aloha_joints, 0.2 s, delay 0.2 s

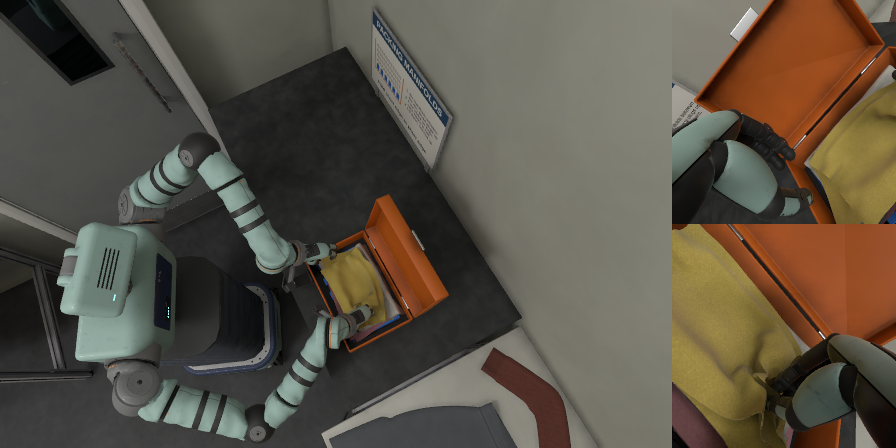R joints 67 38 -45 84 72 -81 51, 628 -99 69, 2 1 -100, 92 40 2, 0, tips 13 35 102, 17 46 105, 3 45 104. L joints 138 39 -118 101 -115 74 -95, 543 50 211, 6 2 -100, -95 -29 -7, 29, tips 12 -19 104, 18 -60 105, 3 -61 105. Torso joints 225. Base. Camera 627 -246 1319, -3 33 -94, 99 -10 -7
[2.417, 0.681, -2.055, 1.770, -2.006, 1.289, -1.651, 0.36, 0.012, -0.019, 0.104, 0.018, -0.060, 0.105, 0.003, -0.061, 0.105, 1.171, 0.661, -0.779, 1.472, 1.260, -1.419, 0.892, 0.00, 0.013, 0.035, 0.102, 0.017, 0.046, 0.105, 0.003, 0.045, 0.104, 0.225, 0.000, 0.000, 0.000]

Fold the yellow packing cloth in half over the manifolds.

[2.379, 0.675, -2.061, 1.764, -2.032, 1.260, -1.627, 0.37, 0.013, -0.018, 0.104, 0.018, -0.060, 0.105, 0.003, -0.061, 0.105, 1.171, 0.660, -0.779, 1.471, 1.260, -1.418, 0.891, 0.00, 0.017, 0.058, 0.090, 0.017, 0.027, 0.096, 0.004, 0.038, 0.100, 0.225, 0.000, 0.000, 0.000]
